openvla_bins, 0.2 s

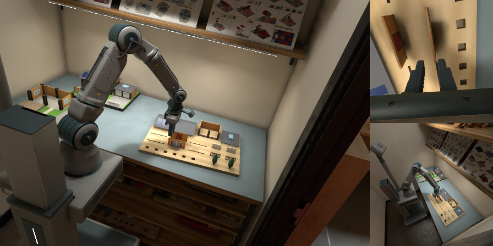R -69 48 1284, -16 82 55, -28 50 -82, 21. Base. Camera 854, 15 -82 -55

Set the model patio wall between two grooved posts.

144 137 126 130 119 122 49 128 128 128
